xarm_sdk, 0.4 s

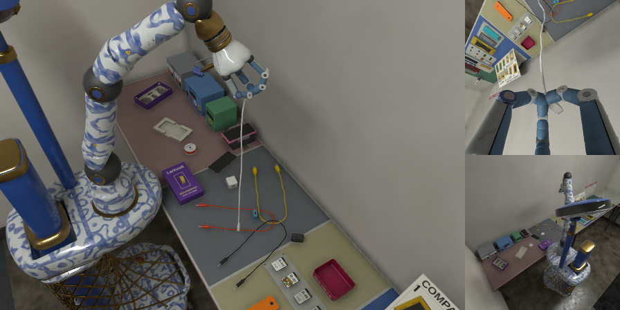R 433 -283 634, 40 -35 -84, 88 40 25, 0, tips 0 2 131, 8 8 131, -7 4 131. Base. Camera 18 -869 1180, 35 59 -73, 86 -51 0
arm.set_servo_cartesian([432.8, -282.9, 634.3, 163.2, 28.2, 106.4])
arm.set_gripper_position(0)
arm.move_thumb(0.0, 1.7, 130.7)
arm.move_index(8.5, 7.9, 130.7)
arm.move_middle(-7.0, 4.3, 130.8)
base.move(0.0, 0.0, 0.0)

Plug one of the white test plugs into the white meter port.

arm.set_servo_cartesian([453.5, -223.8, 635.2, 162.9, 27.0, 106.2])
arm.set_gripper_position(100)
arm.move_thumb(0.0, 18.6, 114.2)
arm.move_index(-12.6, -7.2, 108.2)
arm.move_middle(13.3, -7.8, 108.3)
base.move(0.2, -0.1, 0.0)
